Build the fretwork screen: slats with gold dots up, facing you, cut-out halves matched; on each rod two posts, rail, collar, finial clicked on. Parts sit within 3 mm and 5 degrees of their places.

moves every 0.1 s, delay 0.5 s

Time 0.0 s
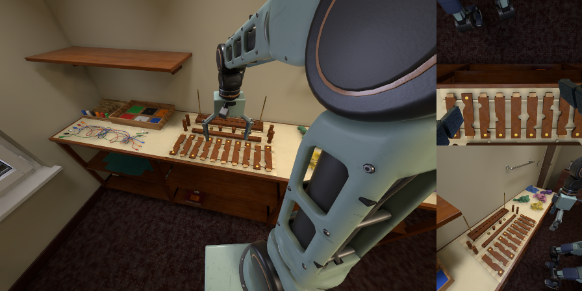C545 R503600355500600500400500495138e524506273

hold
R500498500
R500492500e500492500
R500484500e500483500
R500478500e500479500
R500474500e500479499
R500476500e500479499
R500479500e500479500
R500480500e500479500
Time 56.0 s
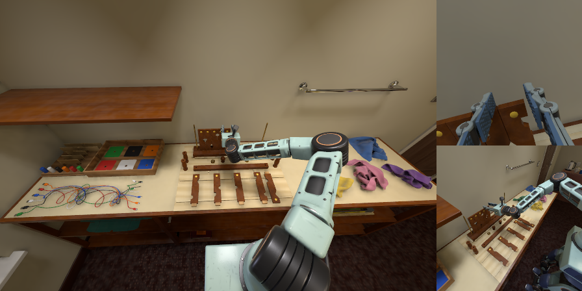C545 R510646430496523597600500504048e584588328

R525523479472506497500
R527527483470507497500
R528530483470506497500
R529531482469504498500e491475496
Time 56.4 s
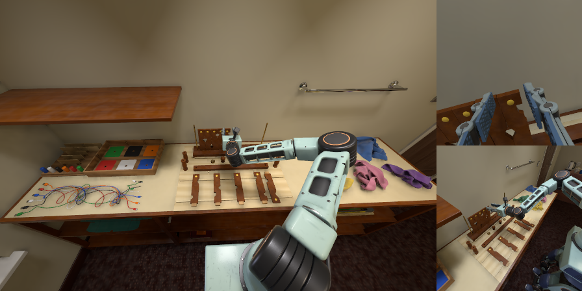C545 R513646418499532595600499501048e588582324

R531533481469503498500e495486498
R533533480469501499500e497497501
R532531479469500501500e502510503
R534529477469499502500e506522505
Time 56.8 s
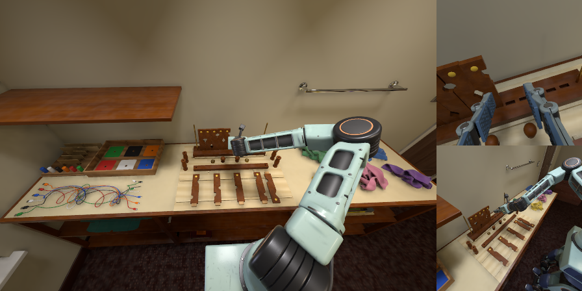C545 R525657410509568572600493494049e586566320

R533527477469499504500e506530507
R532526477470498506500e503535510
R529527479472497506500e498539513
R523527483478497504500
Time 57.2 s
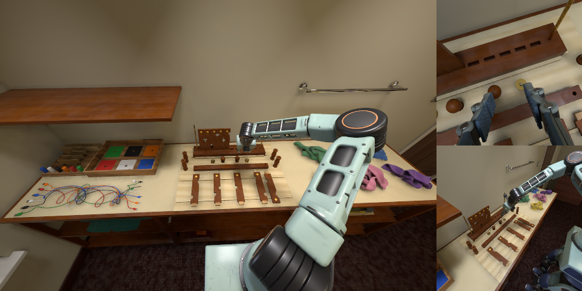C545 R539671402511593535599490496048e585564320

R514527489486498502500
R506519495495499501500
R503509498499500500500
hold
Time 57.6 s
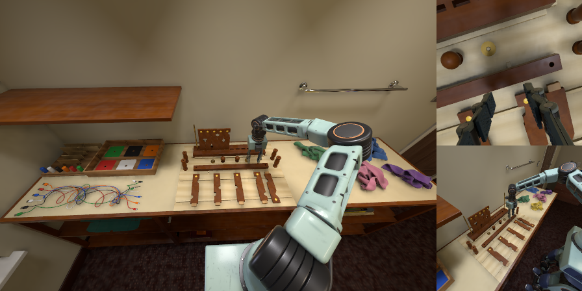C545 R554682392503600491600497502048e587579324

hold
hold
hold
R500509501
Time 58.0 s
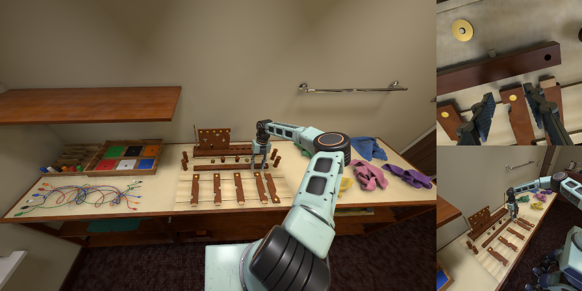C545 R558691389500598478600501504048e585588327

R500518501
R500520500
R500515500
R500508500
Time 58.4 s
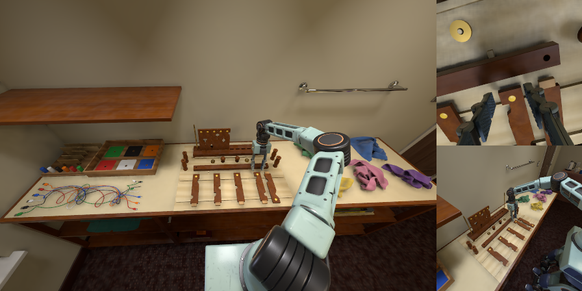C545 R558691389501598478600500503048e585588327

hold
hold
hold
R500500500500500500483
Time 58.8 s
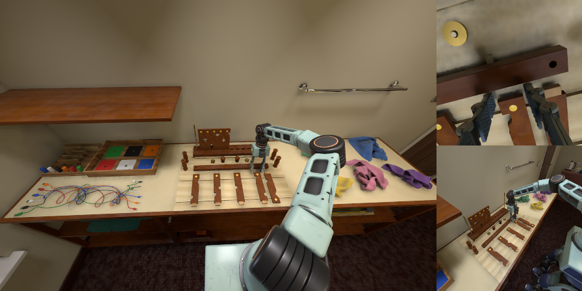C545 R558698389501598478600500503048e583592328

hold
hold
hold
hold
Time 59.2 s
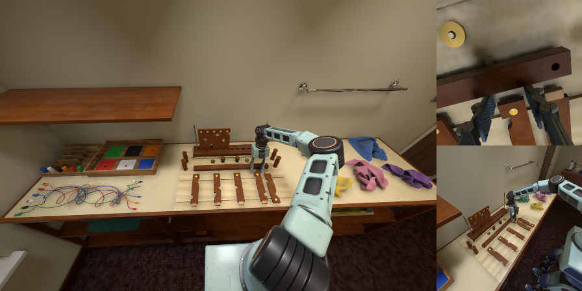C545 R558699389501598479600500504049e583593328

hold
hold
hold
R500493500
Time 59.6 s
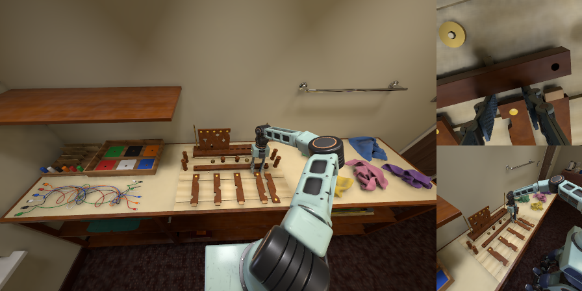C545 R558699389501598479600500504041e583593328

R500481500
R495468503505501499500
R487459509514504497500e512461484
R480455512521506495500e512453479
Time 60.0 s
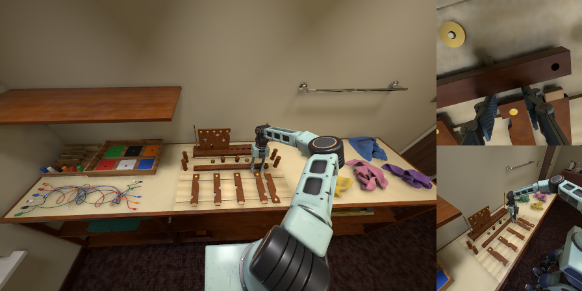C545 R558699389501598479600500504040e583593328

R476455514526506495500e506450479
R474454516528505495500e499449480
R476453515528504496500e494452481
R479452515527503497500e492457482
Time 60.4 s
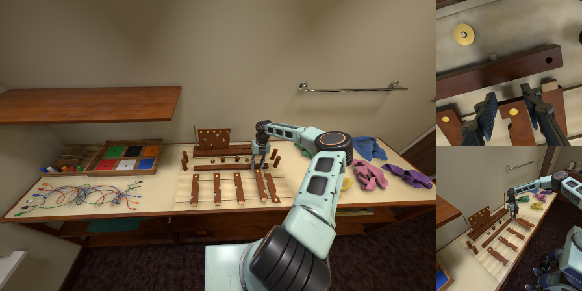C545 R555686391503599489600497501040e587581324

R481452515526501498500e492465483
R482453515527500498500e495475485
R482451517529499498500e499486489
R481457520529497499500e505502496
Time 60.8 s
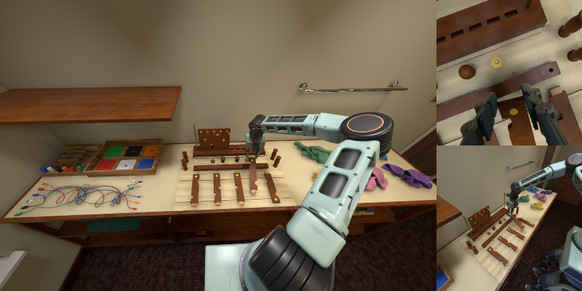C545 R545666398511595530599491491040e587559316

R480467523529495500500e511520505
R479479526529493501500
R479490528527490502500
R480502531524490502500
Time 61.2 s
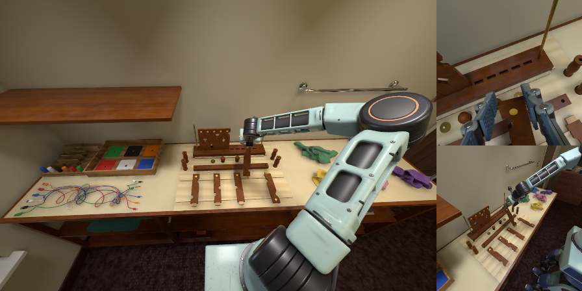C545 R537647403514578562599493487040e585549310

R483511535519492503500
R488515534513495502500
R494513527
R499509518
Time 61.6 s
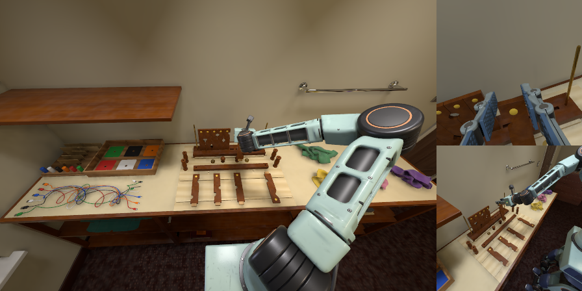C545 R527634415505541591600498496040e590561313

R501505509
hold
hold
hold
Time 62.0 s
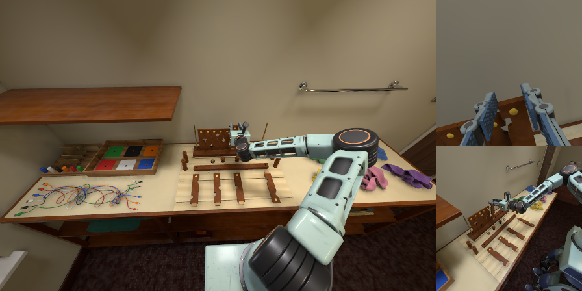C545 R521639428496522598600500504040e590580321

hold
hold
R501501500
hold
hold
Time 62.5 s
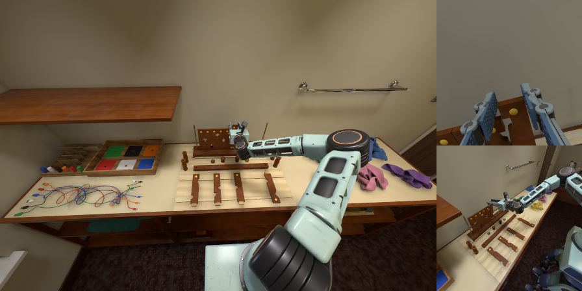C545 R521640430496522597600500504040e589581322

hold
R498502500
R497505500
R498506500
R499505500
R500505500
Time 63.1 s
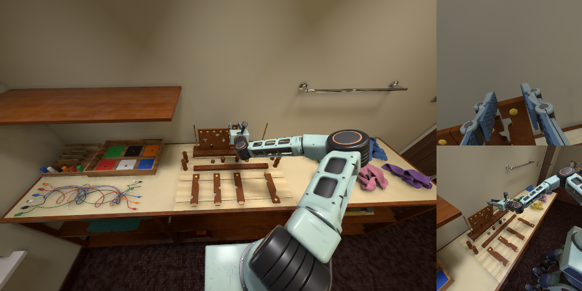C545 R521641430496522597600500504040e589581322

R500505500
R500506500
R500506500
hold
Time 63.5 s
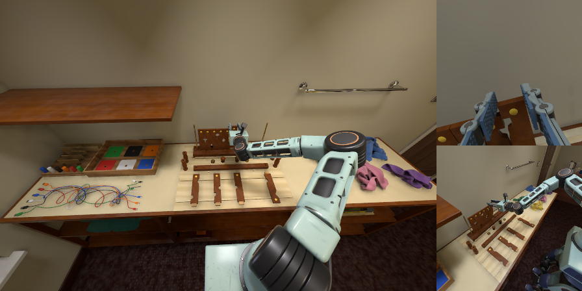C545 R521643430496522597600500504040e589583323

hold
hold
R500500500500500500510
R500500500500500500508
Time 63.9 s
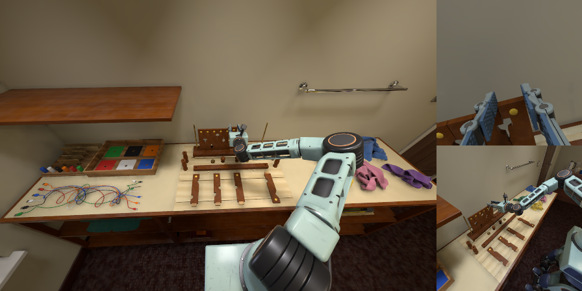C545 R521645430496522597600500504040e589585323

hold
hold
R501498492
R501495477
R493499467495499500500
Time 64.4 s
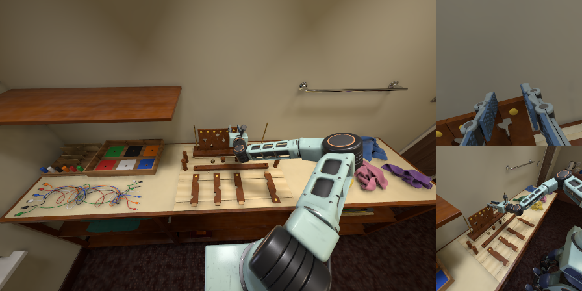C545 R521646430496522597600500504040e589585323

R479509467485498500500
R467520472476498499500
R460527478471497498500
R458530482469497498500
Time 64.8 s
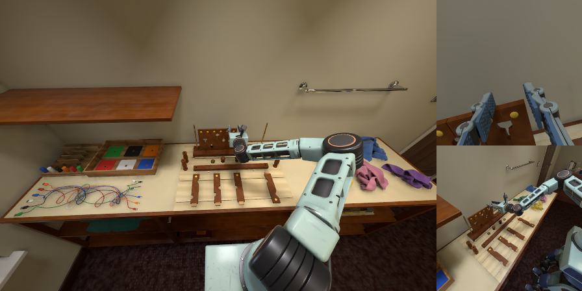C545 R521645427496523597600500504048e591584321

R459530483470498498500
R460530482471499497500
R461531481471500497500e452495523
R461531480471501497500e457510523
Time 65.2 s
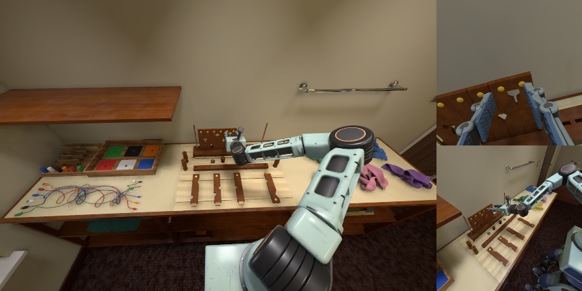C545 R511650414494546588600500506048e583571324

R460530477469502497500e457524525
R460527474469502497500e458532523
R460525470469502498500e456539521
R461525470469502499500
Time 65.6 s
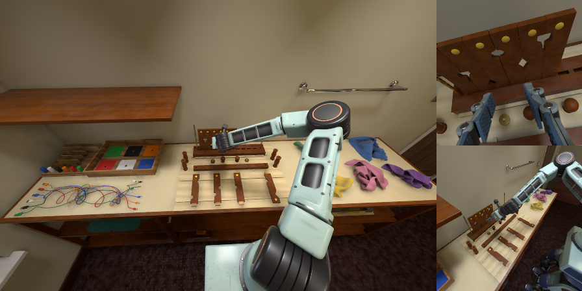C545 R495662408494576564600500509048e568563331

R464525473472502500500
R472526478478502500500
R483526486487501500500
R493520494495501500500
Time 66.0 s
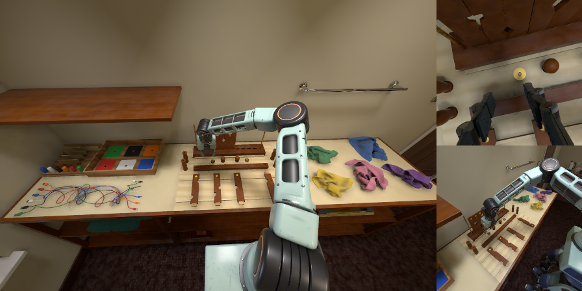C545 R477674399499597525600499507048e549572342

R499509499
R500502501500500500500
hold
hold
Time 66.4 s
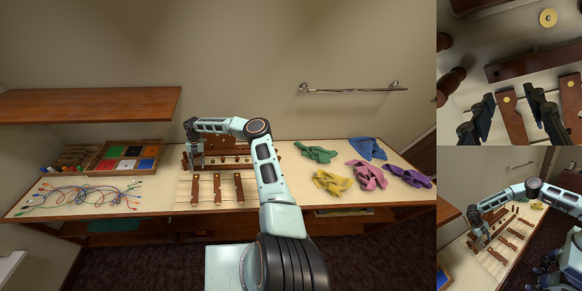C545 R461687386501598481600500504048e526593347

hold
R500509499
R500518499
R500519499
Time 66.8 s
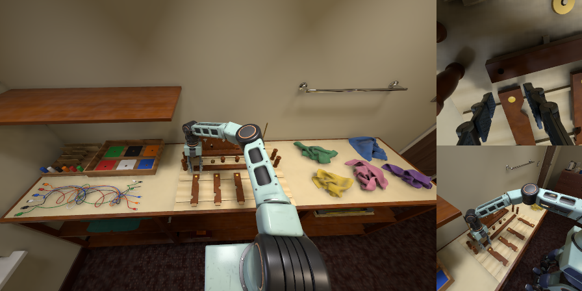C545 R460691385501598478600500504048e525595347

R500515500
R500508500
hold
hold
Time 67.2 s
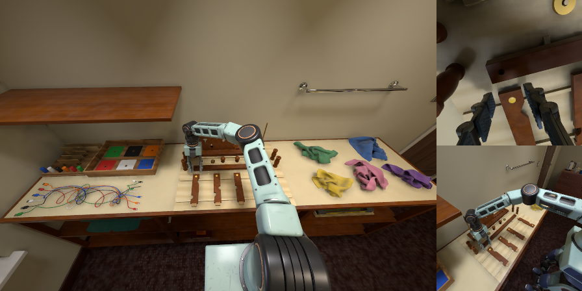C545 R460694385501598478600500504048e524597347

hold
hold
hold
R500500500500500500483
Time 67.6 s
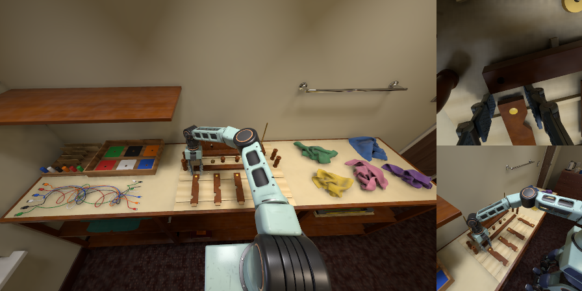C545 R460699385501598478600500503048e523600347

hold
hold
hold
hold
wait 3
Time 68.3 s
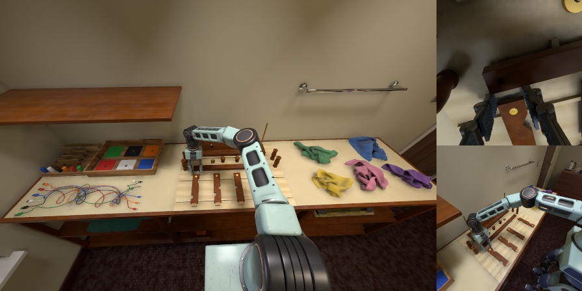C545 R460699385501598478600500503041e523600347

R500494500
R500483500
R506471503503501501500
R517464506509502502500
R526462510514502503500e548461495
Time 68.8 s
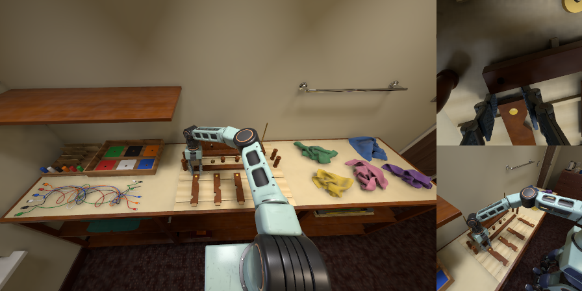C545 R460699385501598478600500503040e523600347

R532464513517503503500e551459489
R534465514519503503500e548457484
R534465514520503502500e542458480
R533464514520503501500
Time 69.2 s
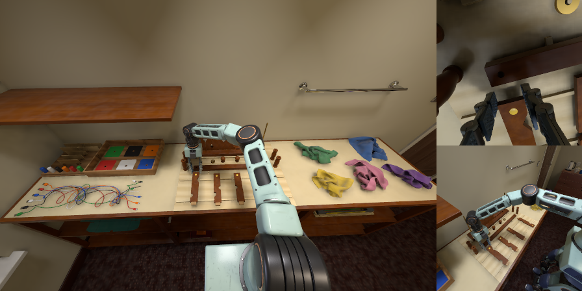C545 R462690386500599483600501502040e532590347

R531463515520503500500
R529462515521502500500
R528459515522501499500e520464472
R529459515522501499500e518470473
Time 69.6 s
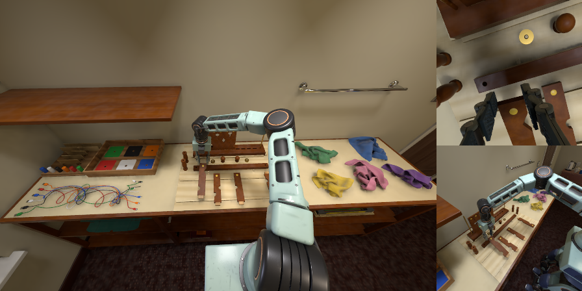C545 R476674392495599512600505499040e553571340

R529460516523502498500e517475474
R531463518524501498500e519485477
R535468520524500498500
R539477522524499498500
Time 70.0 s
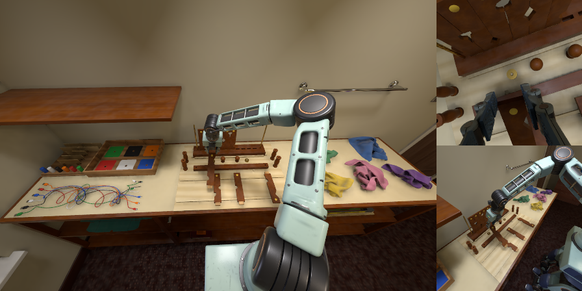C545 R489657398495590543600507497040e564553328

R542485523524499498500
R542493523523498498500
R544500524523498498500
R538506527520498499500
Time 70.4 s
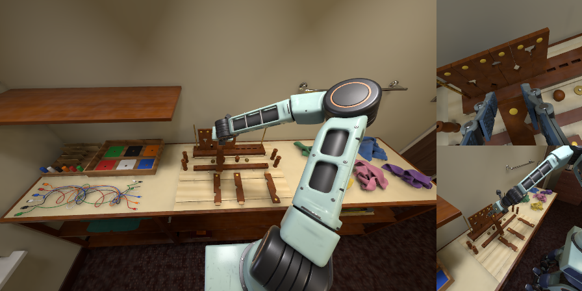C545 R503639405498570572600505498040e573546318

R529511531515498499500
R516513530509498499500
R505511525
R499507517501500499500
